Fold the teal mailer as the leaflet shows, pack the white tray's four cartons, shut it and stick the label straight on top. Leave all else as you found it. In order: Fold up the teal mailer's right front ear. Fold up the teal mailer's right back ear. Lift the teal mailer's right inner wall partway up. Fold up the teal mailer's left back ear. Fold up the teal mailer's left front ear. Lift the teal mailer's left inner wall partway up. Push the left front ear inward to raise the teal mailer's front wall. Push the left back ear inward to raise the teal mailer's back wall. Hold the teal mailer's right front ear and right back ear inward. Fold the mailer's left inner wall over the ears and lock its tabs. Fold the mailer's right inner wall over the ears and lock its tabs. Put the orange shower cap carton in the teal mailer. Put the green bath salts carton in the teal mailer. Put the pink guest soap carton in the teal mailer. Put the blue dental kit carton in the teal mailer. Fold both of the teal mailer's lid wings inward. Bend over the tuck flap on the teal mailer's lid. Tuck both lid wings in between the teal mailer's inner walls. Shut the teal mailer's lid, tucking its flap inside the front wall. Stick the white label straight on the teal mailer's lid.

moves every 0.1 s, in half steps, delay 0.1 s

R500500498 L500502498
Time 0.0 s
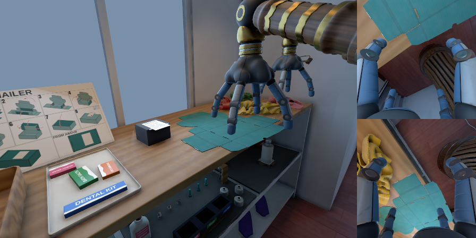C518 R628540458500600500436500423195t500390679i609500679m500609679r391500679e658501363 L548543371500600500565500576195t500610679i610500679m500390679r390500679e579501276

B502498495
B506491481
B510483464
B514477450
B517473442
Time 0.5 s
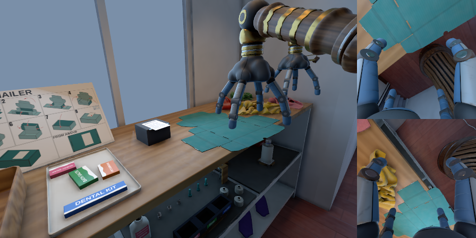C518 R642540464501600500430501429195t500390679i609500679m500609679r391500679e663501367 L555543384500600500570500571195t500610679i610500679m500390679r390500679e579501284

B518472440
B516474445
B512479455
B508487470
B504495487
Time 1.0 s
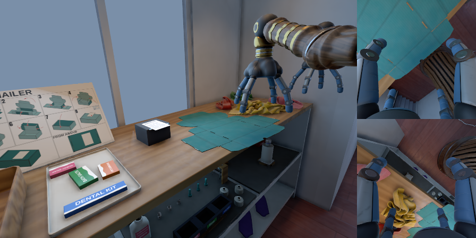C518 R681541477500600499417499444195t500390679i609500679m500609679r391500679e682501377 L580543416500600499583501555195t500610679i610500679m500390679r390500679e583501313

L495500492
hold
hold
hold
hold
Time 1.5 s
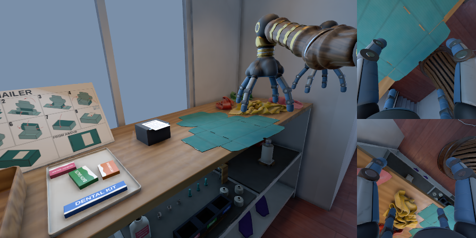C518 R683540476500600500416500445195t500390679i609500679m500609679r391500679e684501377 L581543416500600500584500554195t500610679i610500679m500390679r390500679e583501316

hold
hold
hold
E508499
E532498
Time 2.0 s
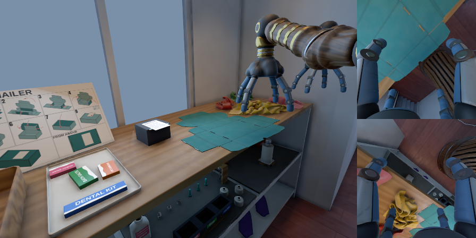C518 R683540477500600500416500445195t500390679i609500679m500609679r391500679e684501377 L581543417500600500584500554195t500610679i610500679m500390679r390500679e583501316

E564495
E594493
E611491
E610492
E591493
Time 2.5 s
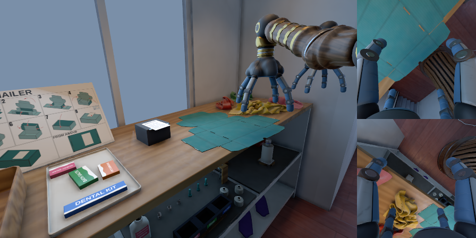C518 R683540477500600500416500445195t500390679i609500679m500609679r391500679e684501377 L581543417500600500584500554195t500610679i610500679m500390679r390500679e583501316

E558496
hold
hold
hold
hold
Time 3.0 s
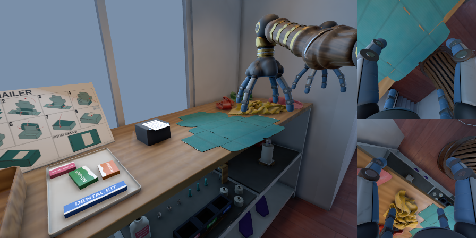C518 R683540477500600500416500445195t500390679i609500679m500609679r391500679e684501377 L581543417500600500584500554195t500610679i610500679m500390679r390500679e583501316

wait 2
R487502498501502503500t500502500i498500500m500498500r502500500 L496502499502514501500t500498500i498500500m500502500r502500500
R471502500498506506500t500508500i492500500m500492500r508500500 L492502502504526501500t500492500i492500500m500508500r508500500
R460502500497508508500t500512500i488500500m500488500r512500500 L489502502506532502500t500488500i488500500m500512500r512500500
R454504501498508511500t500511500i489500500m500489500r511500500 L488502504506534502500t500489500i489500500m500511500r511500500
R454504501497508512500t500508500i489500500m500489500r511500500 L488502504506536502500t500492500i489500500m500511500r511500500
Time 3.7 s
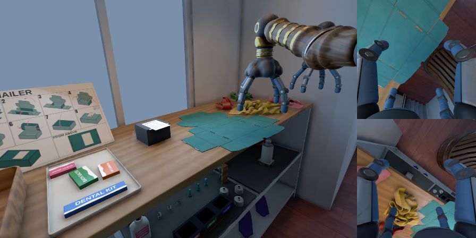C518 R677541477496600499414496449183t500398679i601500679m500601679r399500679e683501378 L579543417499600502592500539184t500602679i602500679m500398679r398500679e583501315

R454504501497510512500t500505500i489500500m500489500r511500500 L489500502506536502500t500495500i489500500m500511500r511500500
R452502500498510511500t500505500i489500500m500489500r511500500 L489500502506534502500t500495500i489500500m500511500r511500500
R452502500498508511500t500506500i489500500m500489500r511500500 L488502504506534502500t500494500i489500500m500511500r511500500
R452504500498508511500t500507500i489500500m500489500r511500500 L486502503506534502500t500493500i489500500m500511500r511500500
R452506500497510512500t500508500i489500500m500489500r511500500 L486502503506534502500t500492500i489500500m500511500r511500500
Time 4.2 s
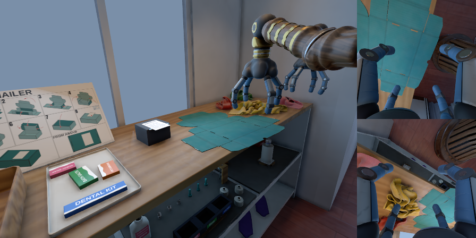C518 R664541478486599497411486457155t500410679i584500679m500584679r416500679e682501380 L576543419500600508600500505155t500590679i585500679m500415679r415500679e583501314

R452504500497510512500t500509500i489500500m500489500r511500500 L489502502506536502500t500491500i488500500m500512500r512500500
R454504501498510511500t500509500i489500500m500489500r511500500 L489502502505536503500t500491500i488500500m500512500r512500500
R454504501498508511500t500509500i488500500m500488500r512500500 L489502502506534502500t500491500i488500500m500512500r512500500
R452504500498508511500t500509500i488500500m500488500r512500500 L488502504506534502500t500491500i488500500m500512500r512500500
R454502501500510512500t500509500i488500500m500488500r512500500 L486502503506534502500t500491500i488500500m500512500r512500500
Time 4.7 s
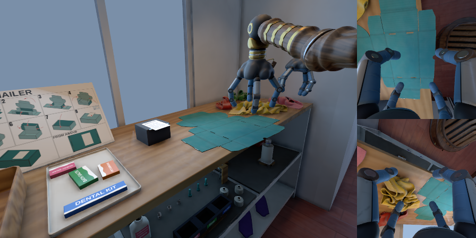C518 R650543479476597495409475466124t500424679i567500679m500567679r433500679e680501382 L573543421502599513596502471124t500577679i567500679m500433679r433500679e582501312

R454502501498510513500t500511500i487500500m500487500r513500500 L486502503506534502500t500489500i488500500m500512500r512500500
R452504500497510512500t500512500i487500500m500487500r513500500 L489502502506536502500t500488500i487500500m500513500r513500500
R451504502498510511500t500512500i487500500m500487500r513500500 L489502502504536501500t500488500i487500500m500513500r513500500
R454504501498508511500t500513500i487500500m500487500r513500500 L488502504504534501500t500487500i487500500m500513500r513500500
R454504501497508512500t500513500i487500500m500487500r513500500 L488502504506534502500t500487500i487500500m500513500r513500500
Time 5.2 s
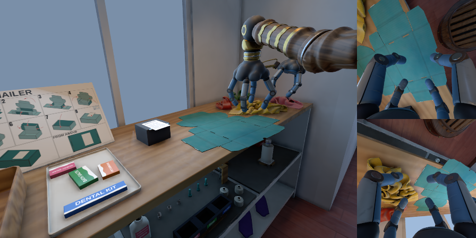C518 R636543479465594496409465475088t500441679i548500679m500548679r452500679e679500382 L569544423506598517580505440088t500559679i548500679m500452679r452500679e582501311

R454504501498510511500t500513499i487500499m500487499r513500499 L486502503506534502500t500487500i487500500m500513500r513500500
R454504501500510512500t500513499i486500499m500486499r514500499 L488502504506534502500t500487500i487500500m500513500r513500500
R453504498500510512500t500513500i488500500m500488500r512500500 L490502505506536502500t500487499i488500499m500512499r512500499
R453504498497510512500t500511500i495500500m500495500r505500500 L488502504506536502500t500487499i493500499m500507499r507500499
R454504501497510512500t500512500i496500500m500496500r504500500 L486502503506534502500t500487500i495500500m500505500r505500500
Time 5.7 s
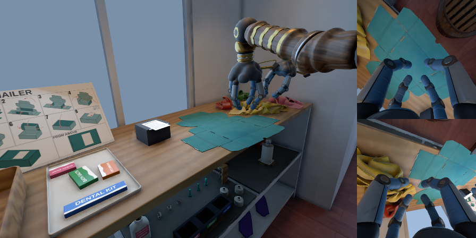C518 R622544480456590497412456484048t500462679i529500679m500529679r471500679e678500383 L566544425511598519554510417048t500538679i529500679m500471679r471500679e581501313

R454504501498510511500t500503499i494500498m500494498r506500498 L488502504506534502500t500498499i494500498m500506498r506500498
R452504500498508511500t500510494i480500490m500480490r520500490 L488502504506536502500t500490494i480500490m500520490r520500490
R452504500498508511500t500504500i499500500m500499500r501500500 L488502504506536502500t500497500i501500500m500499500r499500500
R454506501498510511500t500506498i494500497m500494497r506500497 L488502504505534503500t500492498i492500496m500508496r508500496
R454506501500510512500t500512495i486500492m500486492r514500492 L488504504503534502500t500487494i486500491m500514491r514500491
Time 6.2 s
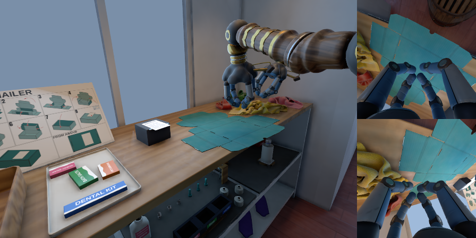C518 R608545481447584498416447494019t500476676i515500674m500515674r485500674e676500383 L563544426516597520522516404019t500524676i515500674m500485674r485500674e579501315

R456508502500510512500t500499502i507500503m500507503r493500503 L488504504504534501500t500501502i507500503m500493503r493500503
R459516504498508511500t500499501i502500501m500502501r498500501 L487504506506536502500
R466526509500506507500t500493505i513501506m500513506r487501506 L486508507506536502500
R473534511499504504500 L485512509506534502500
R485536512 L483518511506534502500
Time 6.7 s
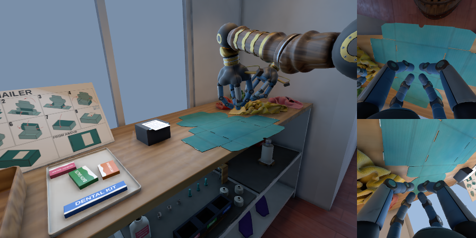C518 R596549483439579501421439501021t500478677i518500676m500518676r482500676e674500384 L559546428521596518488521403027t500524679i523500678m500477678r477500678e576500319

R491534511 L483528515506532502500
R495530508 L484544518503520502500
R496522507 L485552519
R498512503 L491534511
L497512501
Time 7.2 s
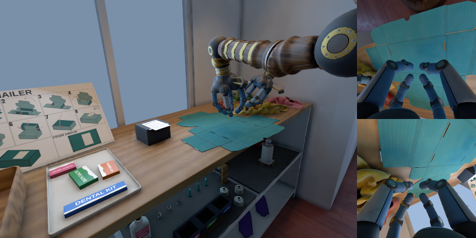C518 R593558486438579501421438502030t500475679i524500678m500525679r476500678e672499388 L554555433525596516466524409029t500524679i525500678m500475678r475500678e573498325

hold
hold
L501500498
hold
Lt500497500i500500501m500500501r500500501
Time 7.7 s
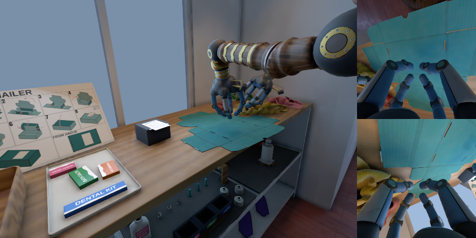C518 R593558486438579501421438502030t500475679i524500678m500525679r476500678e672499388 L554557434524596516466524409029t500524679i525500678m500475678r475500678e573498325

Lt500486499i497498502m500499504r499499504
Lt500465492i503497508m499491509r491498509
Lt500455484i515495511m499492509r492497509
Lt500465484i504496506m499495506r495497506
Li496498500m500502501r502498501
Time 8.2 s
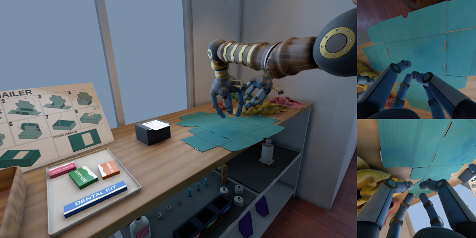C518 R593558486438579501421438502030t500475679i524500678m500525679r476500678e672499388 L554557434524596516466524409000t500484670i534496689m499466688r466498688e573498325

Lt500490492i497499500m500504500r504499500
Lt500496497i499500500m500504499r504500499
Lt500500499i494502492m500507491r513501489
Lt500513509i496504471m501507471r505503471
Lt500522515i500505452m501499451r499503453
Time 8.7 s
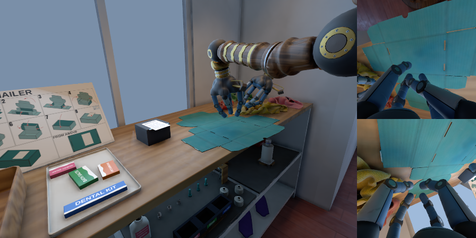C518 R593558486438579501421438502030t500475679i524500678m500525679r476500678e672499388 L554557434524596516466524409000t500474662i524496684m499471685r478497682e573498325

Lt500520514i511503455m501497455r486502456
Lt500518512i513501474m501505462r486501474
Lt500510505m500496487
Li505500497r495500497
Lm500497499
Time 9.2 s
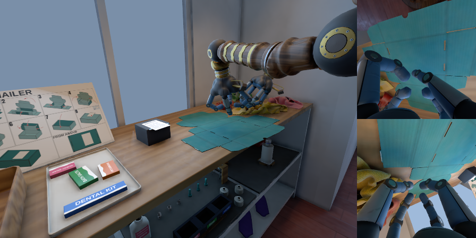C518 R593558486438579501421438502030t500475679i524500678m500525679r476500678e672499388 L554557434524596516466524409010t500497677i533500634m500468633r467500633e573498325

Rt500503500i501500501m500500501r499500501 Lr499500499
Rt500515499i502502504m500501504r498501504
Rt500536491i503503507m499502506r497502507
Rt500544484i506504509m499506509r494503509
Rt500534484i505504506m499505507
Rt500518489i502502503
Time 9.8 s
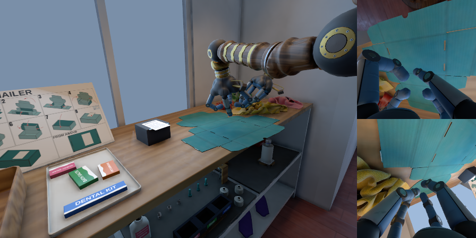C518 R593558486438579501421438502001t500509672i530503686m499529686r470502686e672499388 L554557434524596516466524409014t500500679i534500632m500466632r466500632e573498325

Rt500507495
Rt500502498i498500499m500502500r502500499
Rt500497502i491499490m500492491r508499491
Rt500487509i495496471m501492469r505498471
Rt500480513i500496453m501496451r500497452
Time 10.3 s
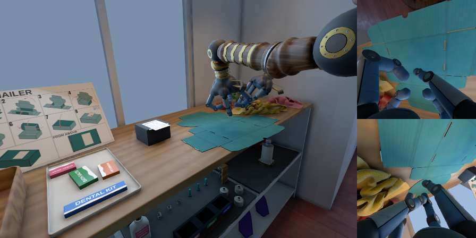C518 R593558486438579501421438502000t500524663i527505687m499532689r472503687e672499388 L554557434524596516466524409014t500500679i534500632m500466632r466500632e573498325

Rt500483512i511497456m501505452r488498455
Rt500486509i513498474m501497463
Rt500492504m500506491
Ri505500497m500504497r496500497
Ri502500498r498500499
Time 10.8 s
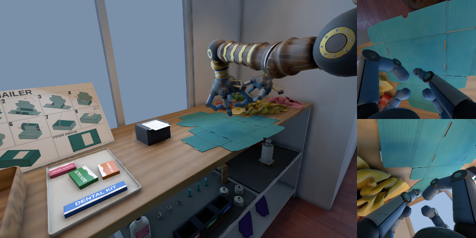C518 R593558486438579501421438502007t500504676i532500634m500531634r468500633e672499388 L554557434524596516466524409014t500500679i534500632m500466632r466500632e573498325

R499520502 L500522500
R497556505m500501499 L497558505
R494572506 L496572507
R495562504 L495560504
R498546503 L496544502
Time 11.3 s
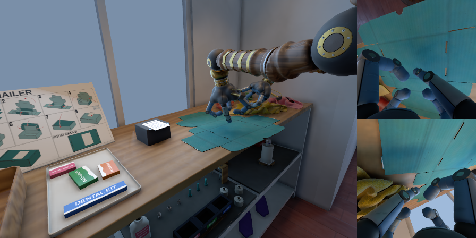C518 R592568488438579501421438502015t500500678i534500632m500534632r466500632e671498390 L554567435524596516466524409014t500500679i534500632m500466632r466500632e572498326

R503532499 L498532499
R502520497 L501520498
L502510497
hold
hold
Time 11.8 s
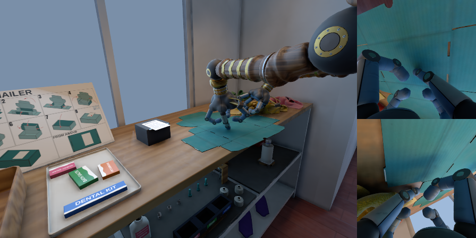C518 R592576488438579501421438502014t500501678i534500632m500534632r466500632e670497392 L553574435524596516466524409013t500499678i534500632m500466632r466500632e572497326

hold
R501502498t500499501 Lt500502502
L501504498t500503502
R495502497 L501508498
R489500495 L501512498
R484500492t500497502 Lt500505503
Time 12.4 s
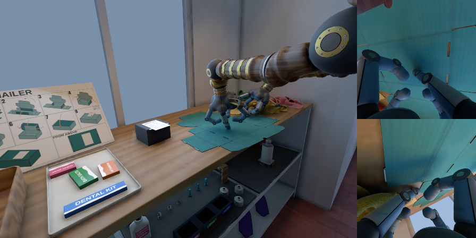C518 R591576488438579501421438502013t500501678i534500632m500534632r466500632e670497392 L553574435524596516466524409012t500497677i534500632m500466632r466500632e572497326

R482502488 L502510501t500506503
R486502488
Rt500497501 Lt500506503
Rt500499500 Lt500509505
Rt500497501 L502510497
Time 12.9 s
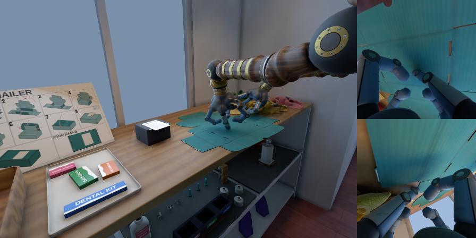C518 R589575487439579502421439502015t500500679i534500632m500534632r466500632e670497391 L553575436524596517466524409011t500496677i534500632m500466632r466500632e572497327

R493502493t500499500 Lt500510505
R491490492 L502516497t500511505
R489474488 L502520497t500512506
R485464486t500502500
R479460481t500502499 Lt500512507
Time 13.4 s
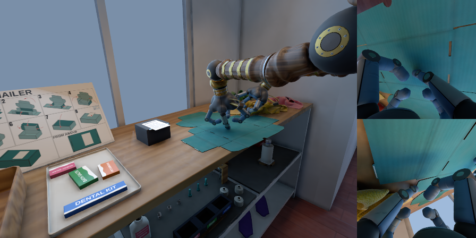C518 R588572487439579502421439502021t500494681i534500632m500534632r466500632e670498390 L553575435524596517466524409010t500496676i534500632m500466632r466500632e572497326

R468462476t500507497 Lt500514507
R459466471t500509495 Lt500515508
R461472475 Lt500517508
R461484472t500501499 Lt500518509
R446496465499500494500
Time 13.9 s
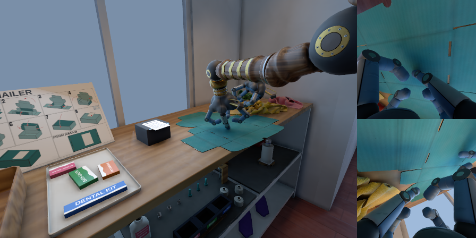C518 R580562481439579502421439502014t500501678i534500632m500534632r466500632e670498387 L553575435524596517466525409009t500495676i534500632m500466632r466500632e572497326

R433506456500500488500 Lt500519509
R430526454500498488500 Lt500519510
R438544460500498493500 Lt500519510
R458548473
R478544483 Lt500521510
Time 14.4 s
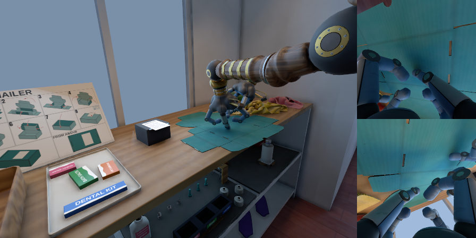C518 R564567470445584501416445502014t500500678i534500632m500534632r466500632e665497387 L553575436524596517466525409011t500496677i534500632m500466632r466500632e572497327

R491528492 Lt500520509
R499504497 Lt500522510
R509466504 Lt500523510
R520438510
R538428515 Lt500524510
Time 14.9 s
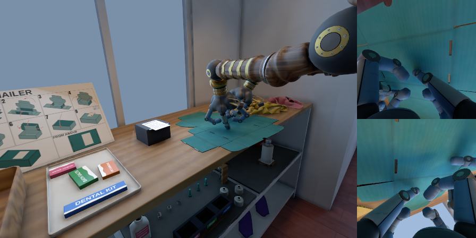C518 R561569468445584501416445501015t500500678i534500632m500534632r466500632e664497386 L553575436524595517466525409011t500497677i534500632m500466632r466500632e572497327

R558434517
R576454509
R587478495 Lt500522510
R587502473499500502500
R582520455499500504500
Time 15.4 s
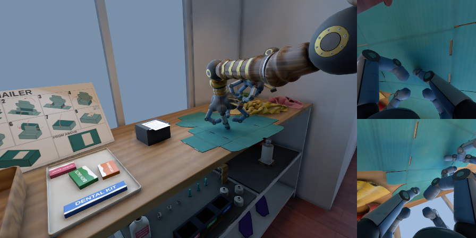C518 R578554470445584502416445501015t500500678i534500632m500534632r466500632e672500381 L553575436524595517466525409013t500498677i534500632m500466632r466500632e572497327

R580528447499500504500
R580530447499500504500
R580530447499500504500 Lt500521510
R578530446499500504500
R577530448499500504500 Lt500522510
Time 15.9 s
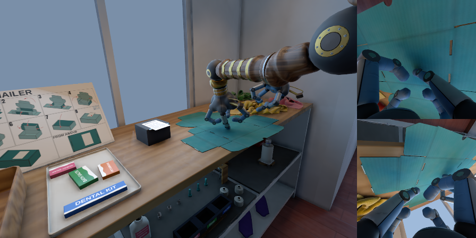C518 R601561456442581502419442502015t500500678i534500632m500534632r466500632e687503362 L553575436524595517466525409012t500498677i534500632m500466632r466500632e572497327

R577530448499498504500 Lt500523510
R572540452499498504500 Lt500524510
R561552458e536492456
R535560475499500502500
R510558492 Lt500524511
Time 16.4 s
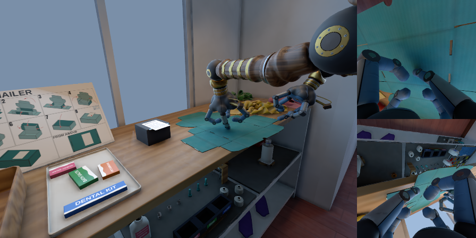C518 R621571443439579502421439501015t500500678i534500632m500534632r466500632e699501345 L553575436524595518466525409013t500499677i534500632m500466632r466500632e572497327

R500536500 Lt500524511
R498512499
Lt500522510
hold
hold
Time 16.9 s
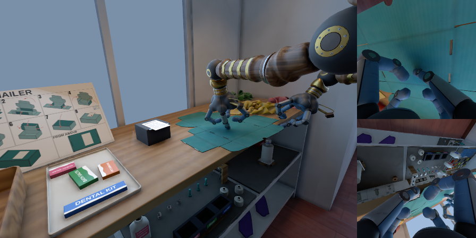C518 R622579442438579501421438501015t500500678i534500632m500534632r466500632e699501345 L553574436524595518466525409013t500499678i534500632m500466632r466500632e572497327

R497502501
R493502500 Lt500523510
R479498491
R469492482 Lt500524510
R478478483
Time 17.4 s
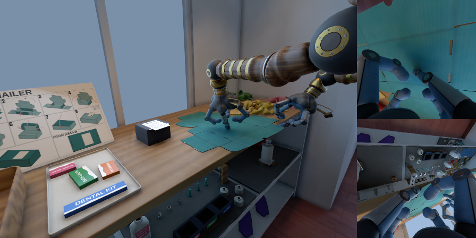C518 R619578441438579502421438501016t500499679i534500632m500534632r466500632e699501345 L553574436524595518466525409012t500498678i534500632m500466632r466500632e572497327

R484462487
R488458492
R485460490t500502499
R480464487 Lt500522510
R473466483t500503499
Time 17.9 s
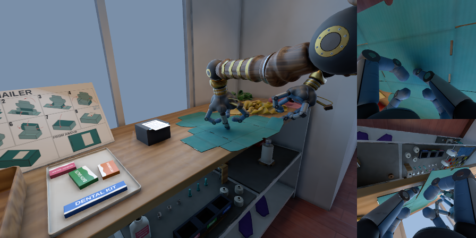C518 R615567438439579502421439501016t500499679i534500632m500534632r466500632e701500343 L553574436524596518466525409013t500499678i534500632m500466632r466500632e572497327

R471472479
R466480475
R448490466499500494500 Lt500523510
R433502456499498487500
R430526454500498488500
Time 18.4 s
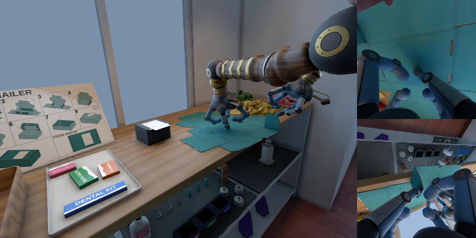C518 R604562430441581501419441501013t500501678i534500632m500534632r466500632e701500342 L553574436524596518466525409013t500499678i534500632m500466632r466500632e572497327

R436546456500498493500 Lt500524510
R456550469
R476544482t500499500
R491528492500500500500
R498504499 Lt500524510
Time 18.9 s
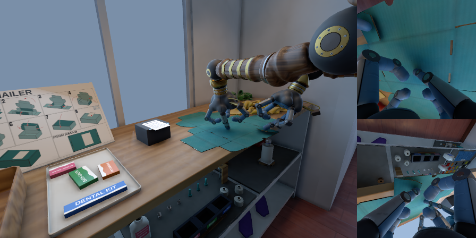C518 R591572421445584500416445500013t500502678i534500632m500534632r466500632e699501345 L553574436524596518466525409013t500499678i534500632m500466632r466500632e572497327

R509464508t500498501
R520430518
R534424536
R543434559 Lt500525510
R530462582499500502500
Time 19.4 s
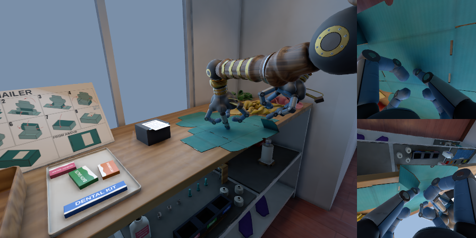C518 R597558427445584501416445500015t500500679i534500632m500534632r466500632e699501344 L553574436524595518466525409013t500499678i534500632m500466632r466500632e572497327

R512488599
R496508605501500503500 Lt500524510
R484520604499500504500 Lt500523510
R480526604499500504500 Lt500522510
R478526603502502504500
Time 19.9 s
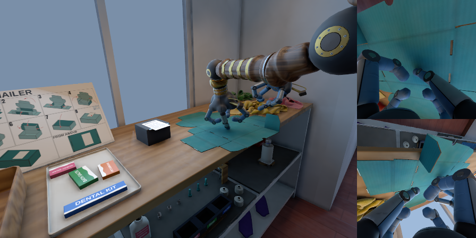C518 R597558455442582500418442501015t500500679i534500632m500534632r466500632e688503361 L553574436524596518466525409014t500500678i534500632m500466632r466500632e572497327

R478526603502502504500
R478526603502500504500 Lt500523510
R480534599502502504500
R484544587501502503500 Lt500524510
R489556553 Lt500525510
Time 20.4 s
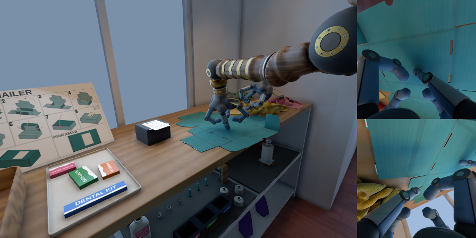C518 R591566483438579500421438501015t500500679i534500632m500534632r466500632e673499385 L553574436524596517466525409013t500499678i534500632m500466632r466500632e572497327

R495562518503502499500 Lt500524510
R490544493 Lt500524510
R482516484
R487504487
hold
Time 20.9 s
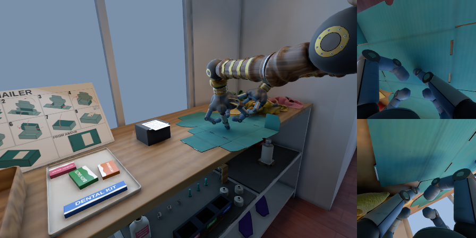C518 R588575487438579501421438501015t500499679i534500632m500534632r466500632e669497393 L553574436524596518466525409014t500499678i534500632m500466632r466500632e572497327

R494504491
Rt500501500
R494502491
R492490490t500502499
R490476489t500502499 L504522493
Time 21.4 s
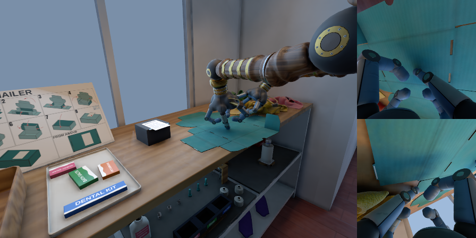C518 R588575487438579502421438501017t500498680i534500632m500534632r466500632e669497392 L553574436524596517466525409014t500499678i534500632m500466632r466500632e572497327

R485466486
R479462481t500504498
R471462474
R463468469
R459478468t500501499
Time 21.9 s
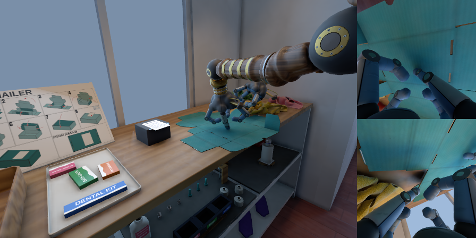C518 R584563484439579502421439501012t500502678i534500632m500534632r466500632e670498389 L553574436524596518466525409014t500500679i534500632m500466632r466500632e572497327

R458488470t500499500 Lt500523509
R473498480
Rt500496502 Lt500523509
R499502497t500496502 L503520492t500520509
Lt500521510
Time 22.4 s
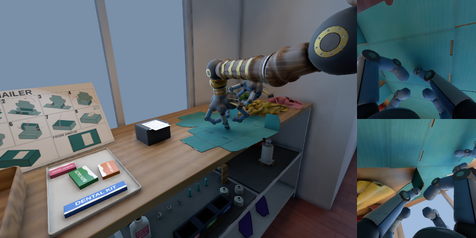C518 R577561479438579501421438501013t500502678i534500632m500534632r466500632e669498387 L553574436524596517466525409015t500500677i534500632m500466632r466500632e572497327

Rt500498501 Lt500519509
Lt500520510
R501504498 Lt500520509
Lt500519509
Lt500520509
hold
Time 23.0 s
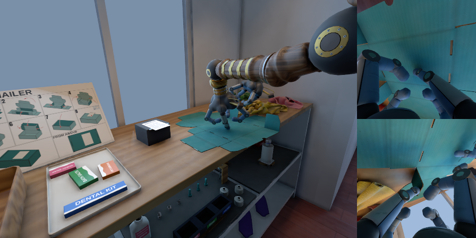C518 R577561479438579501421438501016t500499679i534500632m500534632r466500632e669498387 L553574436524596517466525409013t500499678i534500632m500466632r466500632e572497327

hold
R468504476500500493500t500501500
R436510456499502487500
R427528450500502488500
R437546457501500491500
R456550469 Lt500520509
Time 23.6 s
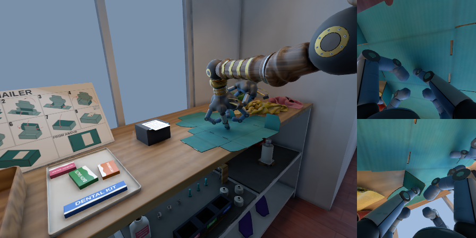C518 R566564472444583501417444502015t500500679i534500632m500534632r466500632e666498387 L553574436524596517466525409013t500499678i534500632m500466632r466500632e572497327

R476544482
R492526490
R499502497
R508468503 Lt500519509
R520436510
